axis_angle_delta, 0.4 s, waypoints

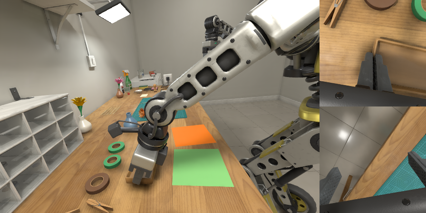R 399 55 248, 0 0 -100, 0 100 0, 110. L 234 711 24, 32 24 -91, 63 -77 2, 3. Camera -44 840 313, 73 -60 -32, -66 -74 -11

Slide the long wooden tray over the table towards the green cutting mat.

right position: 0.0 0.0 0.0
left position: 4.9 -13.5 -0.1; rotation: -0.10 0.03 -0.99 23.8; gripper: 0.0
